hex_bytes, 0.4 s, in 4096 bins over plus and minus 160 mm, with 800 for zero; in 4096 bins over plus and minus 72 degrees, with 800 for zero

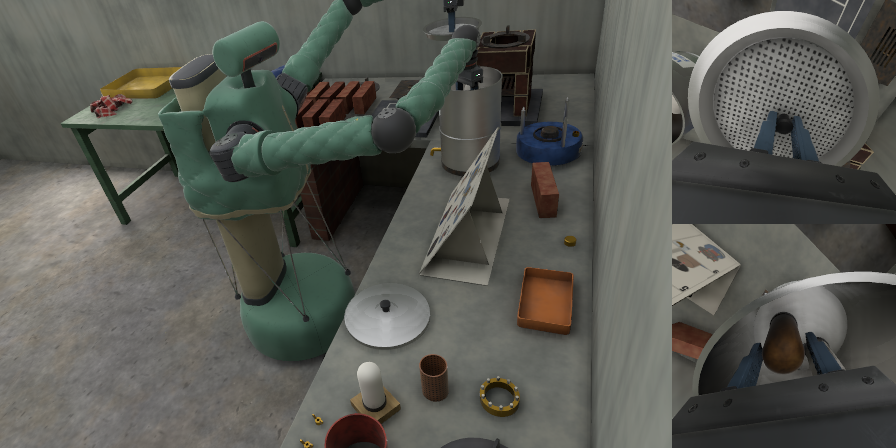R 326 736 1613, 0 100 0, -47 0 88, 59. L 347 588 1964, 0 100 0, 27 0 96, 21. Camera 1002, -10 58 80, 99 17 0

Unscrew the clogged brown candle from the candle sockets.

8037E68038037FBCDC7647FE7F87FE800800801FFF
